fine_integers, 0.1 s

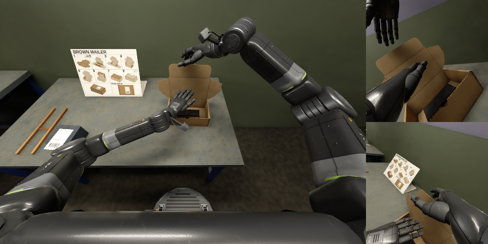R 576 -35 321, 2 36 -93, 90 40 17, 54, tips 73 60 104, 25 130 109, 4 126 122, -15 115 118, -32 99 105. L 535 -13 114, 46 -29 -84, -75 38 -54, 30, tips 56 -104 74, 27 -143 97, 4 -154 102, -18 -145 97, -40 -123 85. Base. Head 0 52. Camera 81 0 616, 59 0 -81, 0 -100 0
57579,-3484,32124,-15642,-24748,-4777,5353,7271,5968,10435,2486,13020,10944,425,12623,12203,-1499,11471,11807,-3211,9893,10492,53456,-1331,11429,-14431,23880,-7329,2956,5557,-10399,7439,2691,-14323,9686,445,-15386,10167,-1791,-14484,9743,-3979,-12256,8484,0,0,0,3,9078

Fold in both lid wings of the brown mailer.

57560,-3487,32133,-15638,-24749,-4778,2730,5727,10311,7459,2621,14081,9963,425,15171,10366,-1693,13971,10301,-3941,12083,8790,53456,-1335,11431,-14434,23882,-7335,2972,5557,-10407,7422,2677,-14342,9654,445,-15291,10161,-1802,-14498,9726,-3976,-12266,8462,0,-5,1,-25,9065
